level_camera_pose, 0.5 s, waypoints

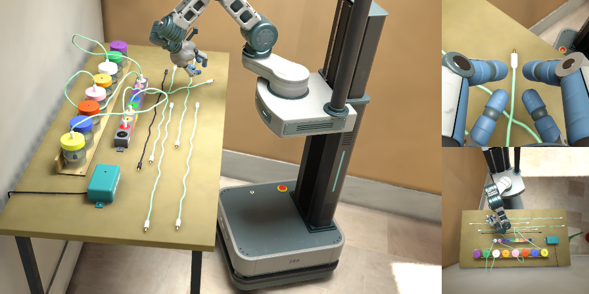R -31 943 1746, 52 71 47, 2 55 -84, 30, tips 0 -25 157, 24 0 157, 0 25 158, -25 0 158. Base. Camera 1049, 4 61 79, 100 -6 0
R492736687552571547502555416030t500500500i500500500m500500500r500500500 B500500500

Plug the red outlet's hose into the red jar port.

R496742692564558551511559420030 B500500499
